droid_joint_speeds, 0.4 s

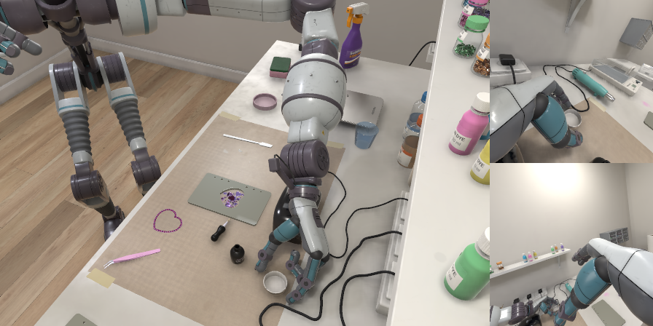R joints 96 35 -22 139 -128 85 -97, 614 -26 440, 29 76 -58, 92 -7 38, 119, tips 21 -14 152, 30 130 154, 6 130 155. L joints -52 118 66 94 57 -12 97, 885 297 19, 24 -70 -67, -94 -33 0, 42, tips 22 -15 153, 21 -101 155, 9 -54 88. Torso joints 284. Camera 1212 105 700, -67 25 -69, 35 94 0

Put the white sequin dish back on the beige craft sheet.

[0.00, 0.00, 0.00, 0.00, 0.00, 0.00, 0.00, 0.00, 0.000, 0.000, 0.000, 0.000, 0.000, 0.000, 0.000, 0.000, 0.000, 0.05, -0.01, -0.03, 0.01, 0.04, -0.01, -0.02, 0.63, -0.002, 0.003, 0.000, 0.000, 0.000, 0.000, 0.000, -0.002, 0.003, 0.000]
